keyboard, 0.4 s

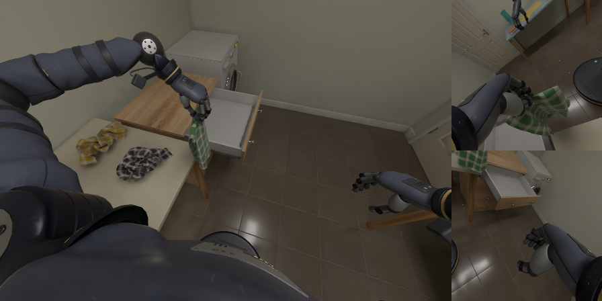R 390 418 133, 0 100 0, -22 0 98, 40, tips 14 19 124, 21 74 125, 4 75 125, -12 75 122, -28 77 109. L -98 361 395, 0 100 0, -97 0 23, 0, tips 18 -47 122, 26 -60 126, 4 -59 126, -13 -53 122, -28 -55 110. Base. Head 18 55. Camera 1466, 0 82 58, 100 0 0

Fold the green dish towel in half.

R> x1 B -77 0 0.0
